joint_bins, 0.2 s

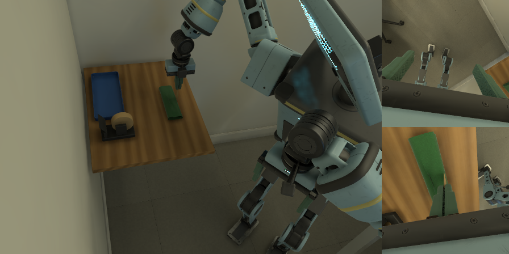R joints 59 142 -86 128 115 -34 -81, 113 -584 98, 1 0 -100, -82 57 -1, 1. L joints 132 8 -68 92 -76 112 -92, 432 -7 335, 0 0 -100, 0 -100 0, 110. Torso joints 368. Base. Camera 891 35 963, -55 -37 -74, -64 76 10

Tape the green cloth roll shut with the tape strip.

124 118 130 123 124 132 135 0 128 128 128 128 128 128 128 255 128 128 128 128
